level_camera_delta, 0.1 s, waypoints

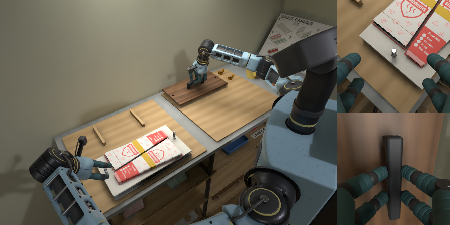R 130 684 1095, -16 96 24, -54 -29 79, 12, tips 19 -13 130, 19 15 131, -19 15 131, -19 -13 130. L -273 622 461, 15 82 55, 97 0 -26, 80, tips 19 48 131, 19 -48 131, -19 -48 131, -19 47 131. Base. Camera 1562, -2 64 77, 100 4 0

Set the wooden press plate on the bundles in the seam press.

R474462449500499500489t500524487i500462475m500463475r500535477 L500500499501501500499t500500500i500501500m500501500r500500500 B500500501
